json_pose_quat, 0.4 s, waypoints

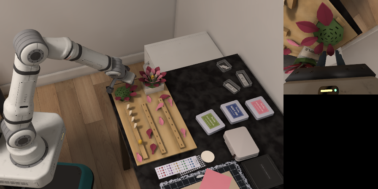R 459 351 49, 19 45 -87, -93 36 -1, 30. Base. Camera 642 -741 1258, -7 64 -76, 100 9 -2
{"arm": {"position": [0.459, 0.351, 0.049], "rotation": [0.210, -0.549, 0.797, 0.137], "gripper": 0.030}, "base": [0.000, 0.000, 0.000]}

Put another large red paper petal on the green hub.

{"arm": {"position": [0.459, 0.345, 0.060], "rotation": [0.211, -0.550, 0.797, 0.135]}}
